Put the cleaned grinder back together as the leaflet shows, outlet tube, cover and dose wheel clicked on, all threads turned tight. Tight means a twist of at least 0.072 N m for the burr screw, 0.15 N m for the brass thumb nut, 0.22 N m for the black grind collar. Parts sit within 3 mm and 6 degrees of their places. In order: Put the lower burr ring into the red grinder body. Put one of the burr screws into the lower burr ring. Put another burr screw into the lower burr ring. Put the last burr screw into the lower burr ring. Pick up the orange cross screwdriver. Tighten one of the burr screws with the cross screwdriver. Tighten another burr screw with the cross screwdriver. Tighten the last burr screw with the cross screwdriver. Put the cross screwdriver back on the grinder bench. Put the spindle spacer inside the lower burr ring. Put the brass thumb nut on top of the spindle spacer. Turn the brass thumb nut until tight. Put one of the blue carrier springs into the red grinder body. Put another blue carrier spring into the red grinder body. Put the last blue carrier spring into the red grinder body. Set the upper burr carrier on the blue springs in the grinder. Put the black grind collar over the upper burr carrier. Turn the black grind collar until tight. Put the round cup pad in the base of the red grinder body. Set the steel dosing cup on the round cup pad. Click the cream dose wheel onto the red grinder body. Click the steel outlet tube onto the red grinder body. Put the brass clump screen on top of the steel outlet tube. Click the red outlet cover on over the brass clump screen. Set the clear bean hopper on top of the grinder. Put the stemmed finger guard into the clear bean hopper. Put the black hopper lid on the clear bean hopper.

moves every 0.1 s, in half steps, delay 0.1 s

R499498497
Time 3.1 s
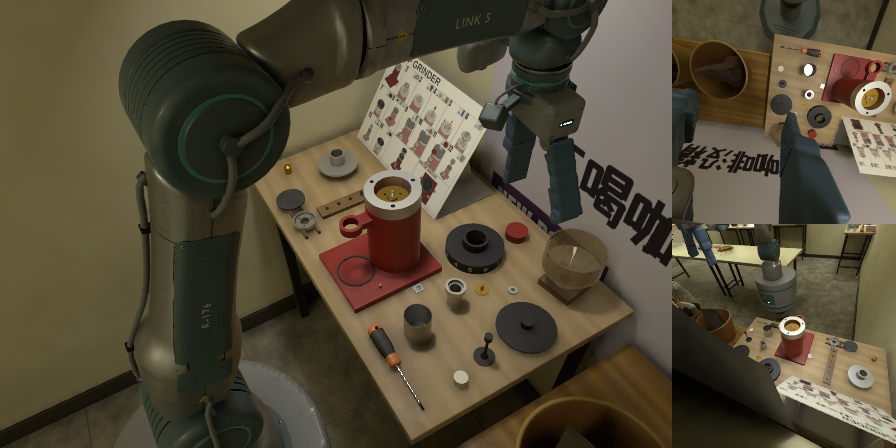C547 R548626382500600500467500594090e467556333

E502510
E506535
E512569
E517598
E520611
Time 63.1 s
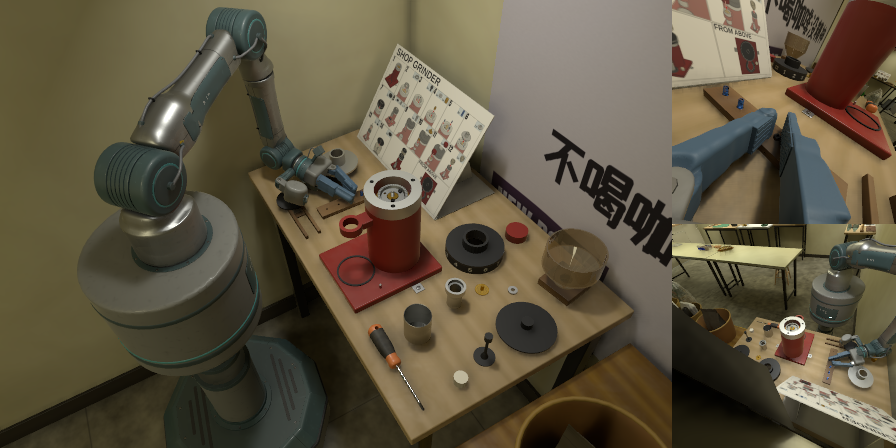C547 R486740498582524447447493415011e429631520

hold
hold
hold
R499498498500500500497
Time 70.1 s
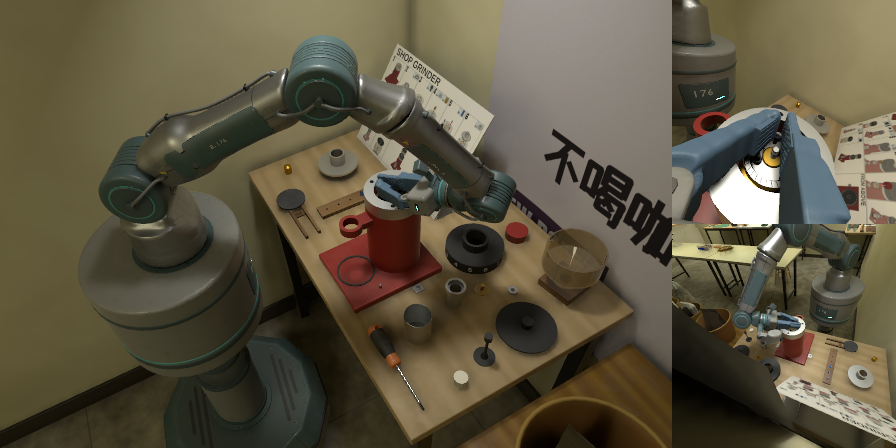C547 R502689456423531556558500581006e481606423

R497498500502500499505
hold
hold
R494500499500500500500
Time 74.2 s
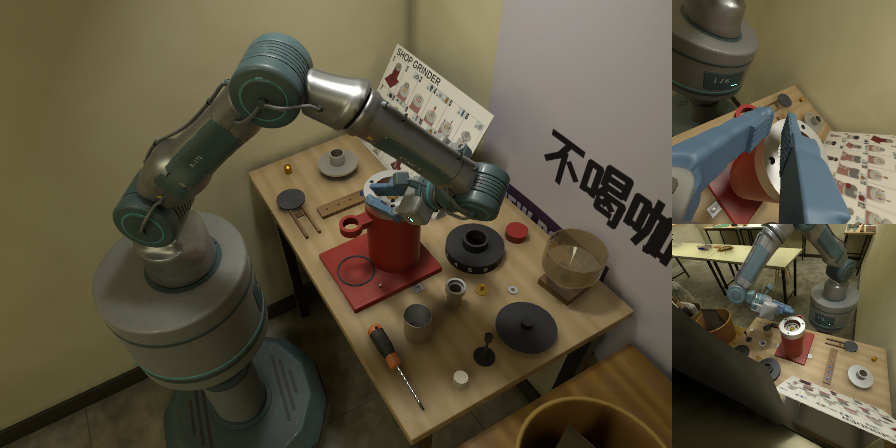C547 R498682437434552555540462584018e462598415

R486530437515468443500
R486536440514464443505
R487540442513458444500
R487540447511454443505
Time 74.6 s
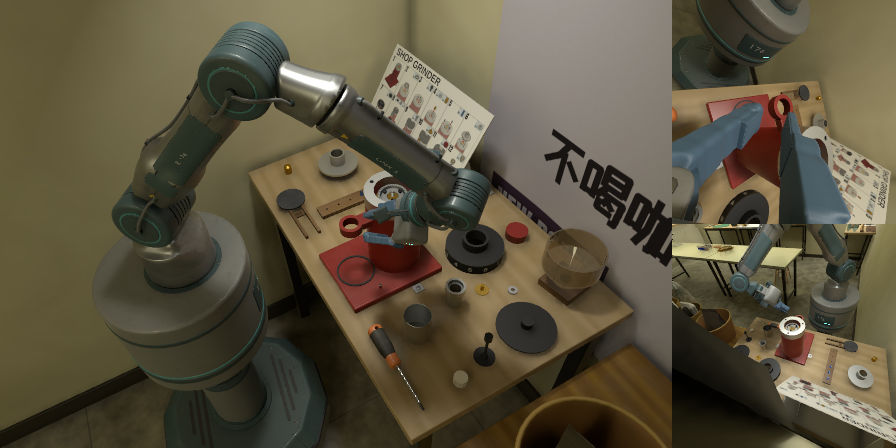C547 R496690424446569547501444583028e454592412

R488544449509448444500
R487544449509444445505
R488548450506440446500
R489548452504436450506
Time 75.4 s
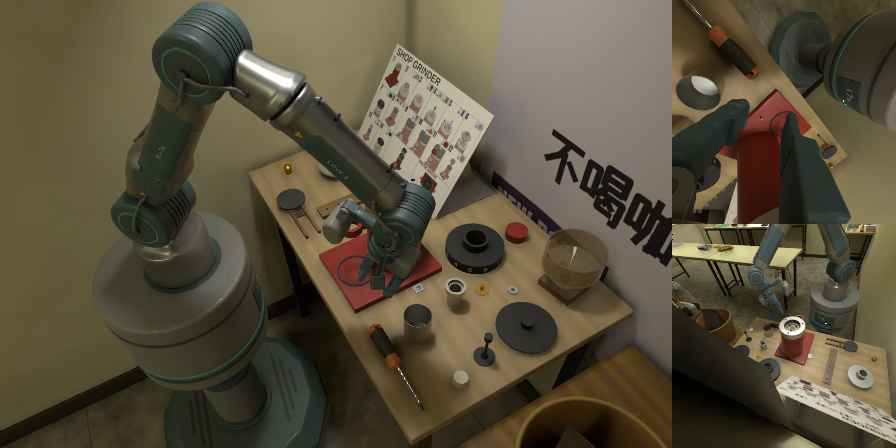C547 R493709405472593523415465539044e444585411

R491562454492424462500
R491566453490422465503
R492568455488426469500
R495570458488434476500
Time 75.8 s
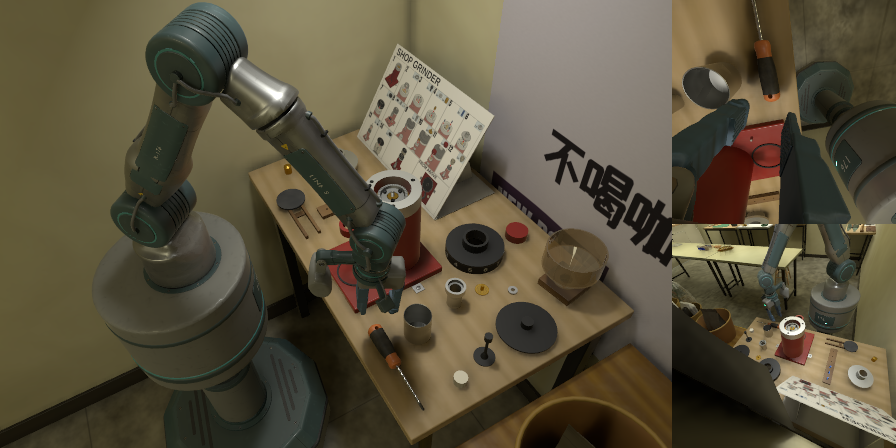C547 R492722396489599509401490490045e442584410

R497560465491448482500
R500548475491464487500
R503528486493480491500
R500514496495490496500
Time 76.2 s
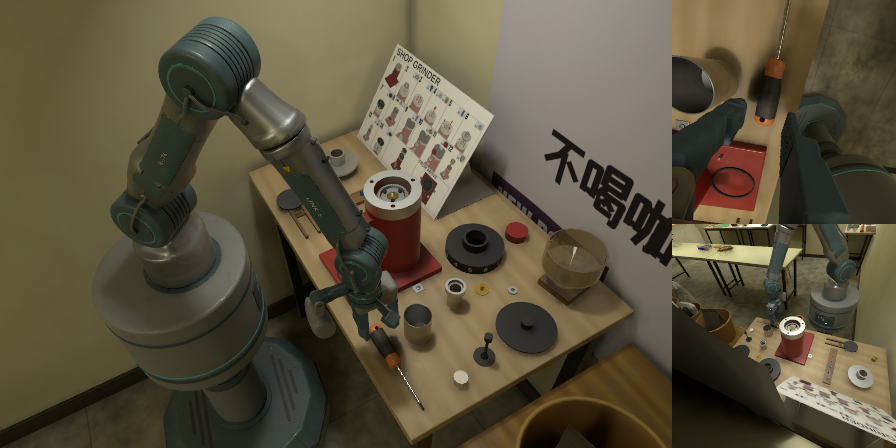C547 R492734389499600501409499458047e446587406

hold
hold
R498498499500500500500
hold
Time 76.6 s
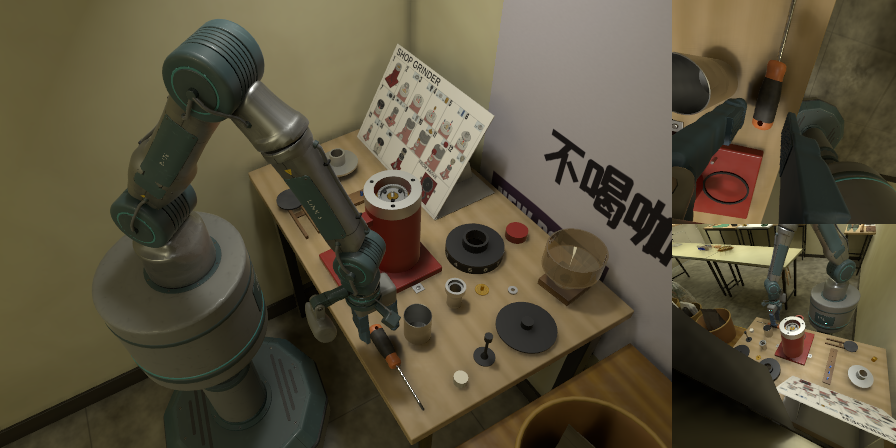C547 R492735389500600500410500456047e448588406

hold
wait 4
R505508504
R508520506501498498500
R507536508
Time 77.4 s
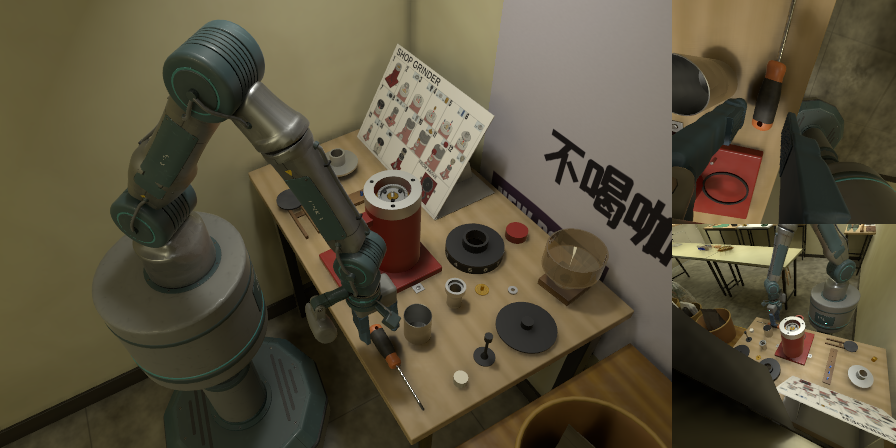C547 R493736389500600500410500456047e450590405

R502542505500498500496
R499538502
R501528503498500499494
R503516504
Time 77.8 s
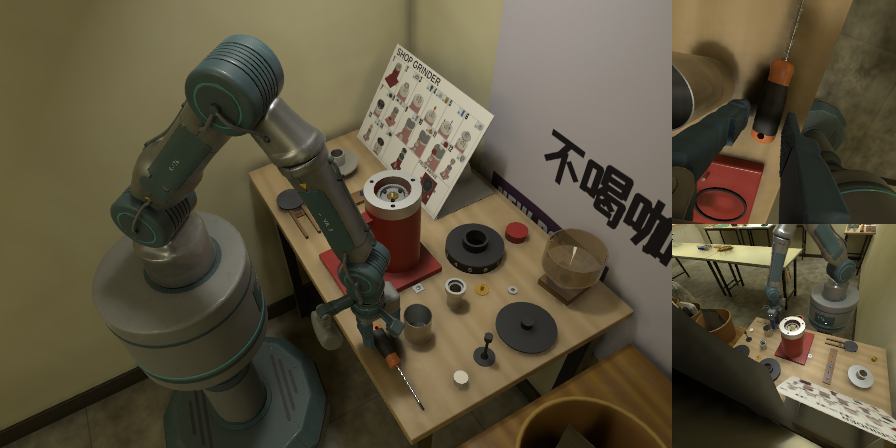C547 R494744390499600500411500454043e454594404

R504508504
hold
hold
hold
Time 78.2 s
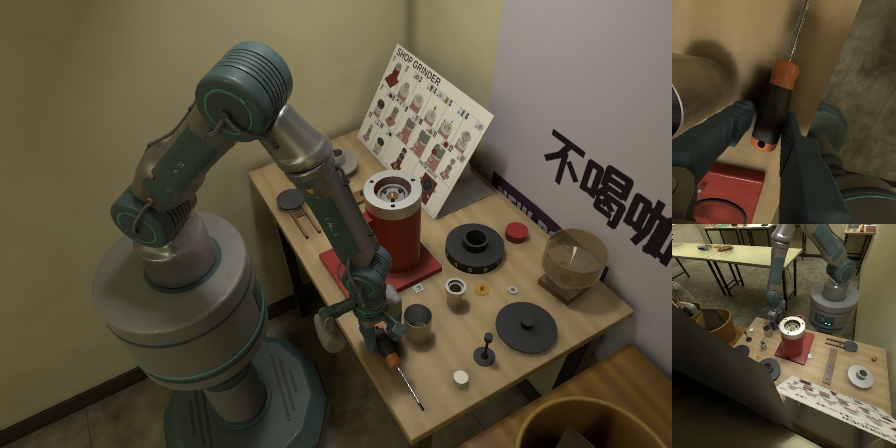C547 R495747390500600499411500455038e456596404

R497498501500500500489
hold
hold
hold
hold
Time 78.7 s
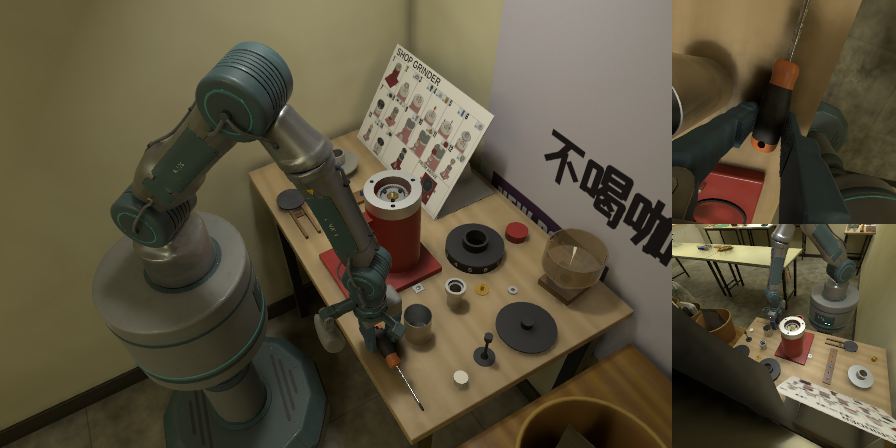C547 R495747390500600500411500455032e457596404

hold
R499496502501500498493
hold
hold
R497498501500500500504
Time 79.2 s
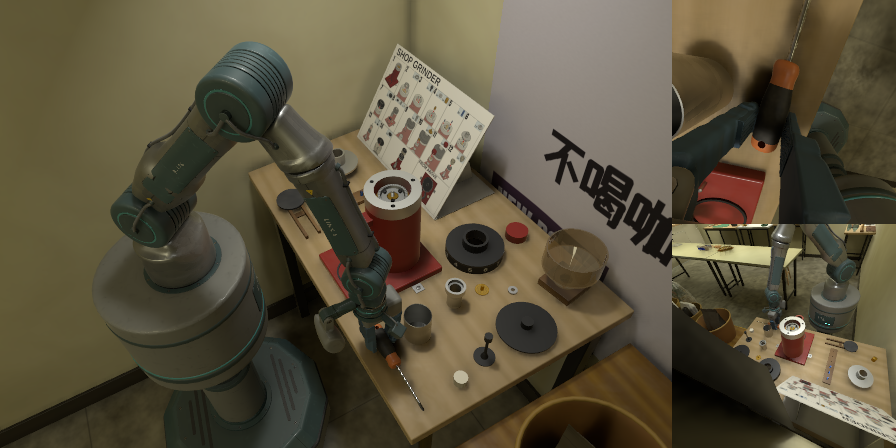C547 R495747390500600500411500455032e456596403

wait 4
R497490501
R497482501
R497468501
R497458501
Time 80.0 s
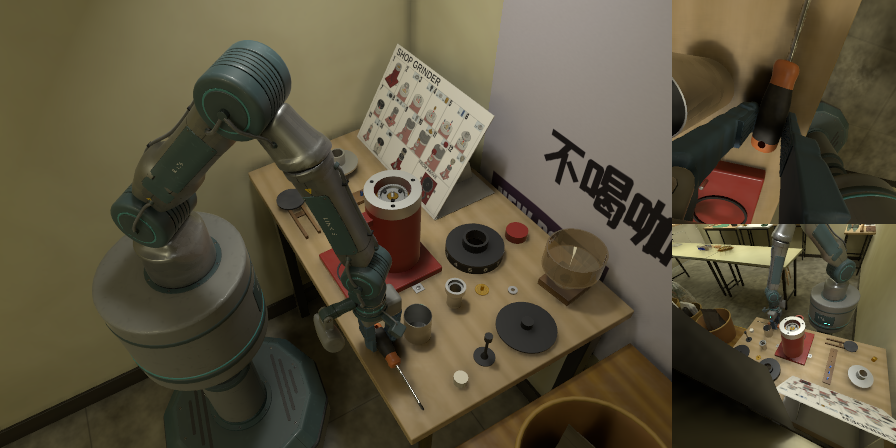C547 R495745390500600500411500455032e455595404

R499450502
R499450502
R499462502
R498476499
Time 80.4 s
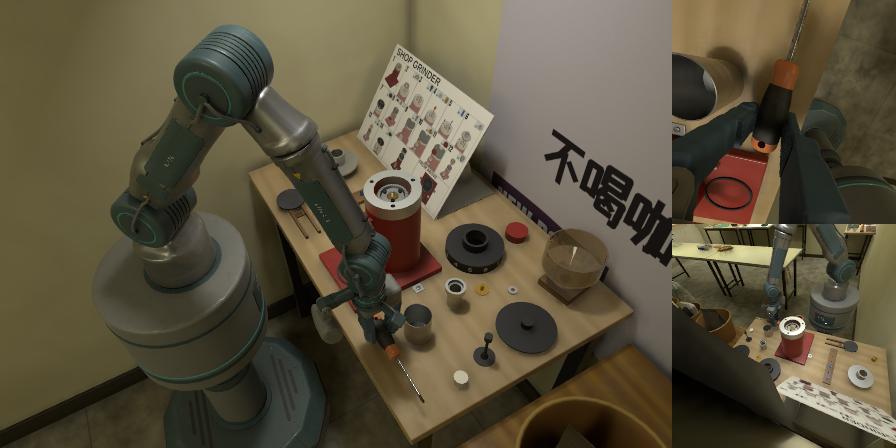C547 R495737390500600500411500455032e450590406

hold
hold
hold
hold
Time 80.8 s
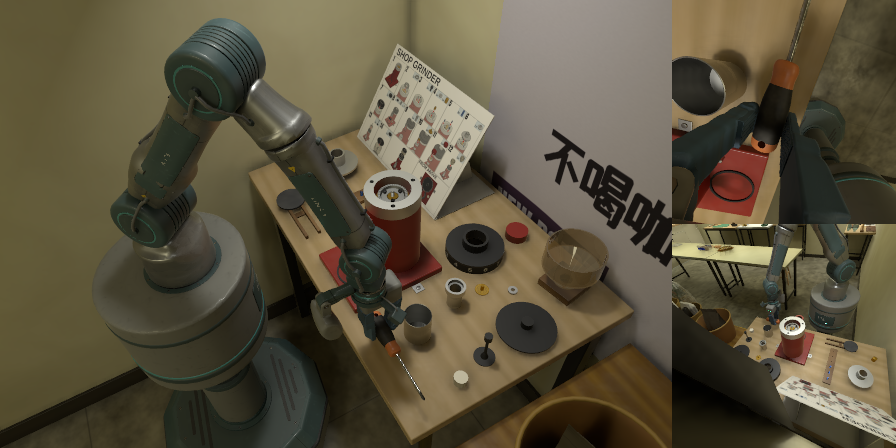C547 R495734390500600500411500455032e448588406

R497496501
R497494501e493504505
Re487508507
Re482514509
Re479516510
Re474522512
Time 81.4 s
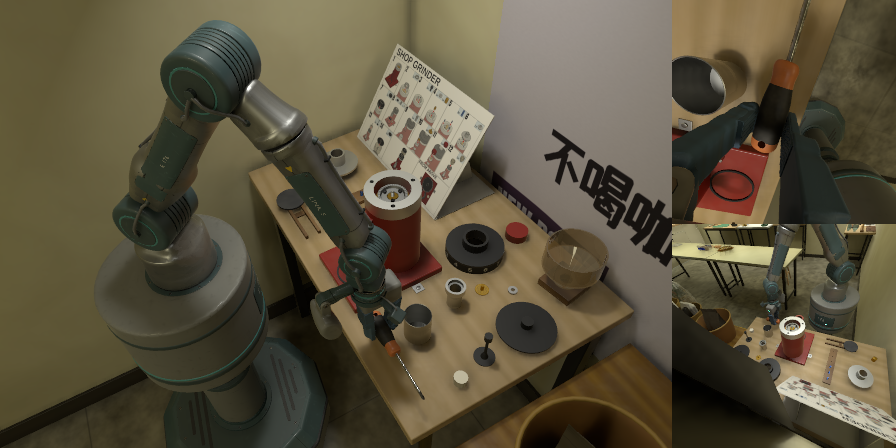C547 R495734390500600500411500455032e446590407

R499496502e471524513
Re474524512
Re477522511
Re480522508
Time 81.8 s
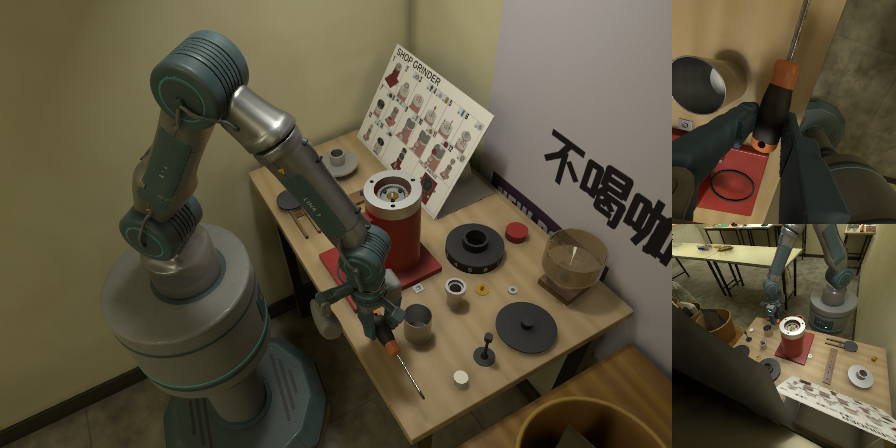C547 R495734390500600500411500455032e440594410

Re483520507
R497500501e488516505
R497500501e496510503
hold
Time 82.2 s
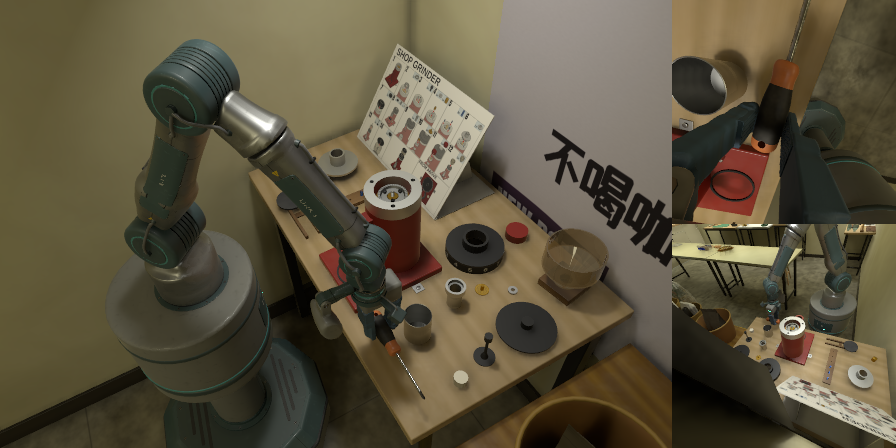C547 R495734390500600500411500455032e436598411

hold
hold
hold
R497484510500498500500
R496466522502496501500
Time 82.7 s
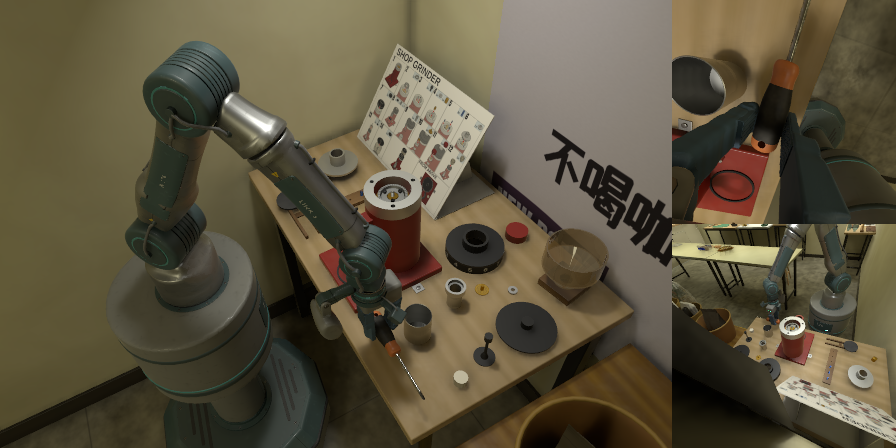C547 R495734390500600500411500455032e436598411

R492436543507492504500
R489412560512486506500
R488394573516480508500
R488388578518476513500
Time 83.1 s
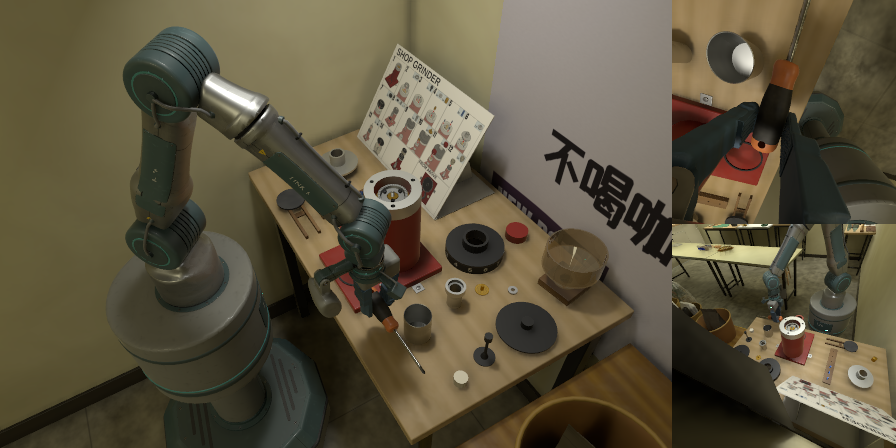C547 R493718401496600506415500447032e426593417

R485388580521474515500
R485390582524472519500
R485390584524472518500
R484392585523470519500
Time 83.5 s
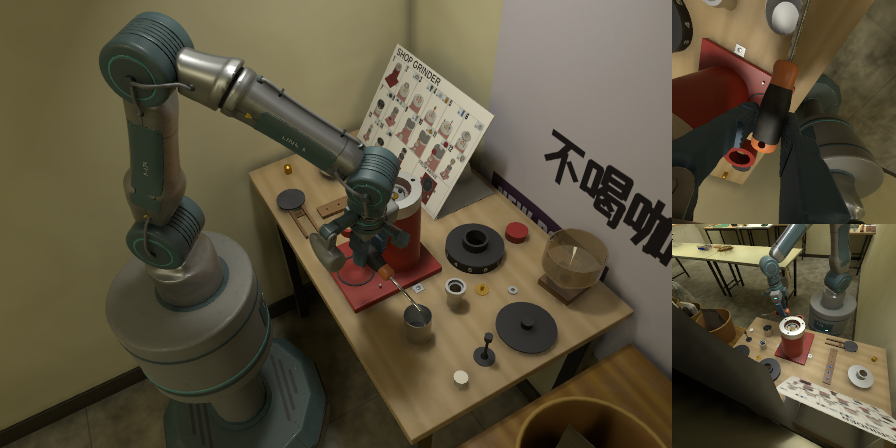C547 R491699415485597516425499434032e420590421

R483392587521470522500
R482394588520470523500
R482398591518472524500
R481402595518474522500
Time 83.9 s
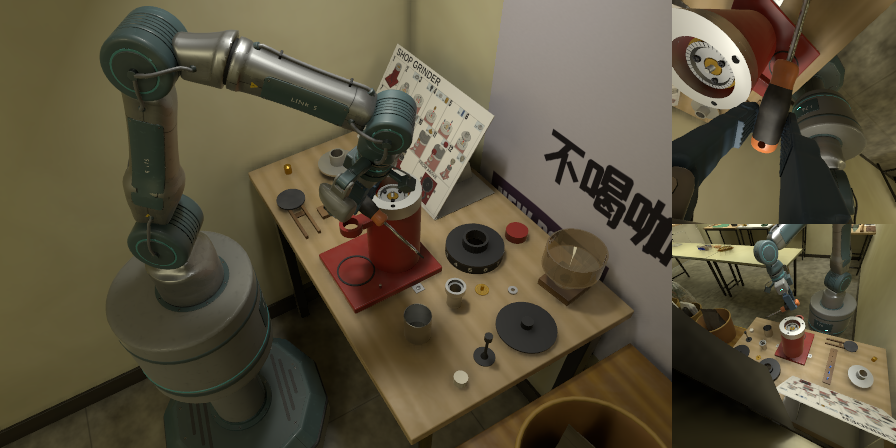C547 R487678432467592523440499420032e419590425

R480412598515476521500
R481426599512480518500
R484454586510486513500
R488478569508492510500
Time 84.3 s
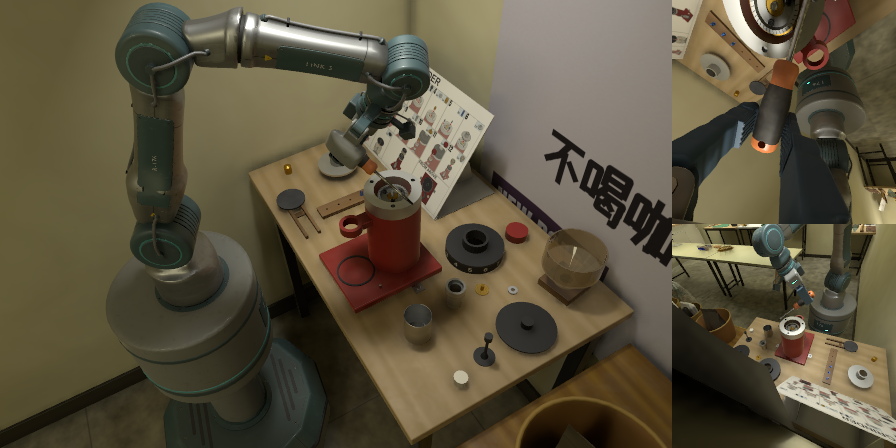C547 R484662451452584524454499411032e421591429

R491494543506496506500
R494500523
hold
hold
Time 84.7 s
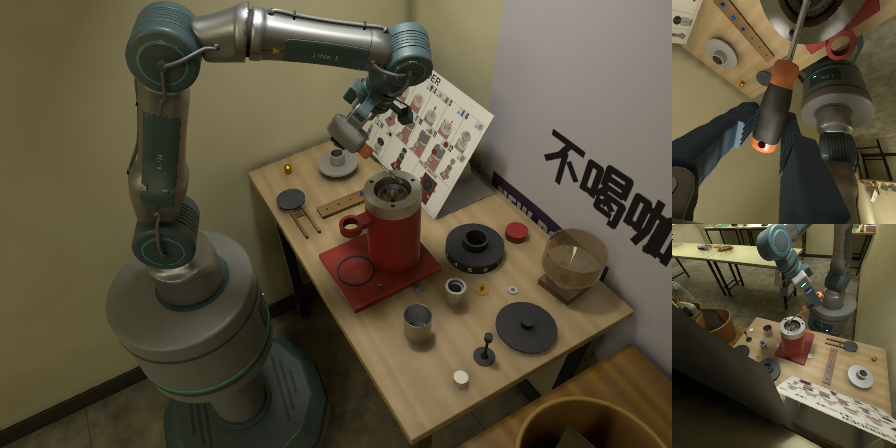C547 R483662459448582525456500410032e423591431

hold
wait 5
R499508498
R500518496500498500500
R502526495
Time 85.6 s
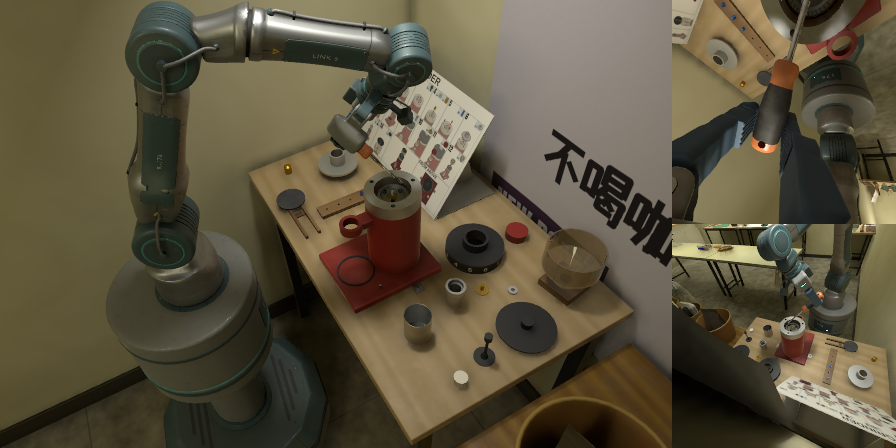C547 R483662459449582525456500410032e424591431

R502524495
R503518496
R503508496
R509494496496500493500
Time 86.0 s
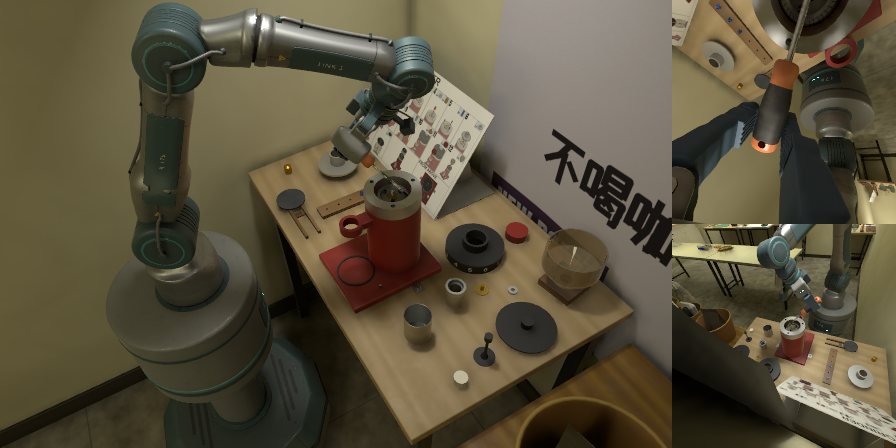C547 R484667458448582525457500410032e426592431

R516482492494500487500
R526470489492500479500
R535466485490500476500
R539464481489500474500
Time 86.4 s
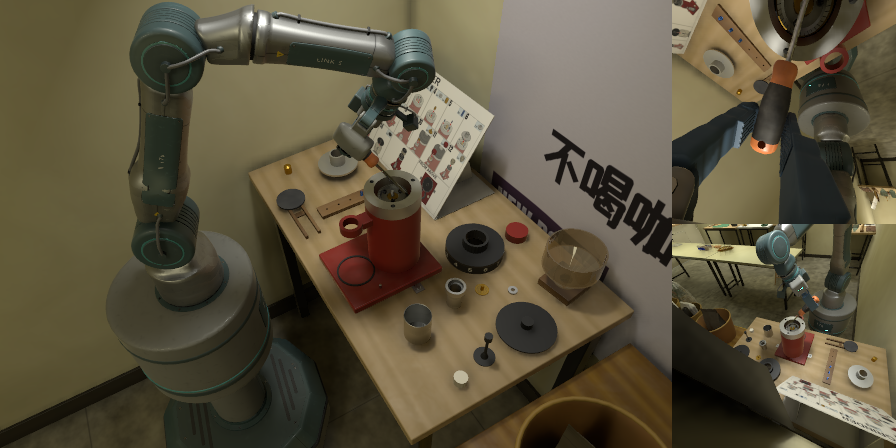C547 R488664456455587521457500410032e424591431

R541468480488500475500
R543470479488500475500
R543472479487500473500
R544474476487498473500
